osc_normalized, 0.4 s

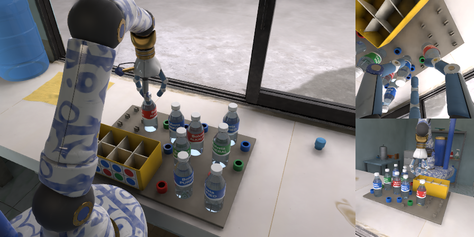R 493 226 211, 0 0 -100, 81 58 0, 47, tips 0 -32 146, 28 16 147, -27 16 146. Base. Camera -18 -388 748, 56 54 -63, 67 -74 -3

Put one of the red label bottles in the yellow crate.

[0.123, 0.215, 0.076, 0.000, 0.001, 0.016, 0.34, 0.000, 0.000, 0.000, 0.000, 0.000, 0.000, 0.000, 0.000, 0.000, 0.000, 0.000, 0.000]
